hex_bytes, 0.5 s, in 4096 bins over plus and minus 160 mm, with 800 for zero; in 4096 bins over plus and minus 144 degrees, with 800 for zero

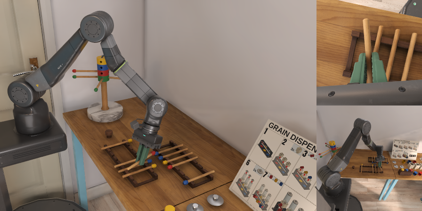R -52 727 996, -27 92 -30, -75 0 66, 9. Camera 800, 1 44 90, 100 -2 0

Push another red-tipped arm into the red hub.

750B3846F8EE7EF5D6FFF
